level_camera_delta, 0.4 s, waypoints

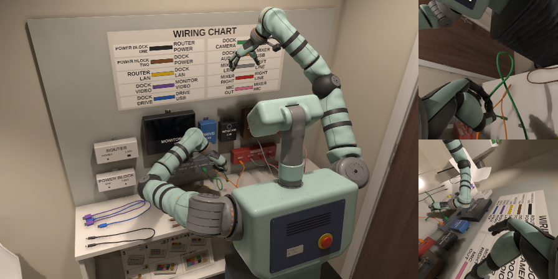R 139 316 1160, 12 85 52, -98 19 -7, 81, tips 13 -10 103, 18 89 104, 3 90 105. L 51 760 1103, 11 94 33, -94 0 33, 0, tips 14 -35 91, 17 -42 92, 5 -38 53. Base. Camera 921, 0 48 88, 100 -1 0

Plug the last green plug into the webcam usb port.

R500500500t500500500i500500500 L492457502500485500500t502492496i501507495 B500500500
